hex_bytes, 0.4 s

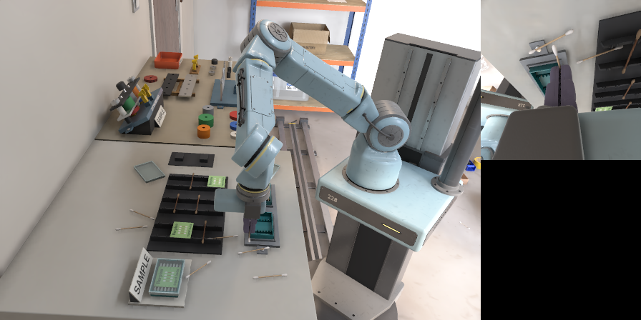R 50 584 637, -1 100 0, -100 -1 2, 1. Camera 639, 3 54 84, 100 -5 0

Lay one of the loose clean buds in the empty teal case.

5D077D8AB8008007FFFFF
